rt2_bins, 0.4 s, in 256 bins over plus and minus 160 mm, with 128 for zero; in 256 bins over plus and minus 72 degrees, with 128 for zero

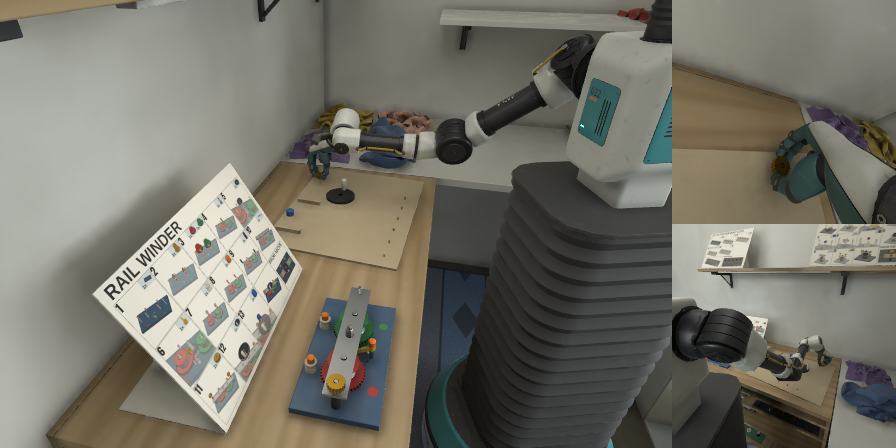R 586 -523 24, 0 0 -100, 61 -80 0, 23, tips 15 28 124, 24 66 125, 6 66 125, -10 40 64, -21 39 57. Base. Camera 647 743 642, -8 -84 -54, -100 9 0

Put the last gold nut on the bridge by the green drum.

0 128 128 163 128 128 128 234 127 123 130 128 129 128 128 129 129 127 128 125 128 128 126 128 128 128
